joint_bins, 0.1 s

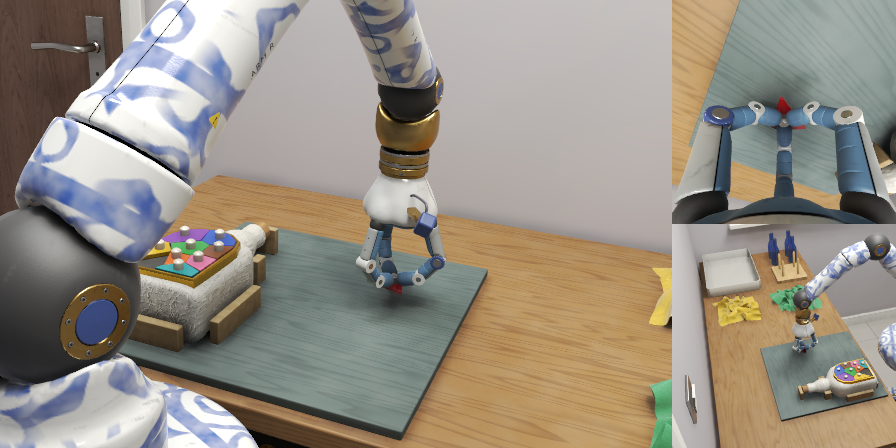R joints -5 39 12 92 -10 50 -98, 553 122 44, -1 0 -100, -48 88 1, 7, tips 0 -12 132, 10 6 132, -10 6 131. Torso joints 476. Base. Camera -115 -420 456, 67 65 -36, 71 -70 5

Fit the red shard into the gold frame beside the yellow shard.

117 116 122 140 133 127 162 0 128 128 128 128 128 128 128 128 128 128 128 128 128
